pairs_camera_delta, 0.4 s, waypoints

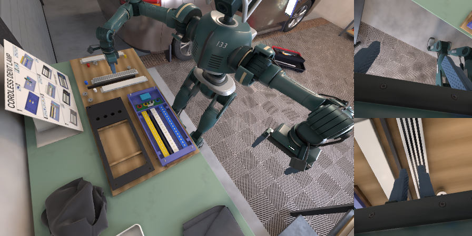R -371 -279 946, -12 57 82, -48 -75 45, 18. L 305 126 525, -12 56 82, -69 -64 34, 110. Base. Camera 1564, 12 -56 -82

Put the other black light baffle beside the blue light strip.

R: position x=-7 y=+39 z=-11 rotation rx=+0.1 ry=+0.0 rz=+0.0 grip=+2 | L: position x=+0 y=+0 z=+0
